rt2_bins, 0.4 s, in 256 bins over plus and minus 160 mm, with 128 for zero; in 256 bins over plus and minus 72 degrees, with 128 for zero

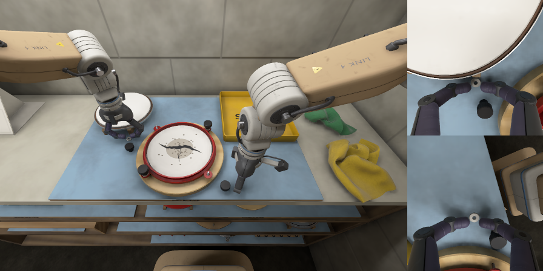R 344 -107 20, 1 0 -100, -91 41 0, 14, tips 0 -17 130, 0 13 131. L 503 265 20, 0 0 -100, 9 -100 0, 14, tips 0 16 130, 0 -14 131. Base. Head 0 49. Camera 109 1 487, 66 0 -75, 0 -100 0

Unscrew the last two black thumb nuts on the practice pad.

0 131 127 176 128 128 111 192 128 124 128 128 134 128 124 122 178 128 128 113 193 128 132 128 128 123 128 128 128 128 128 128
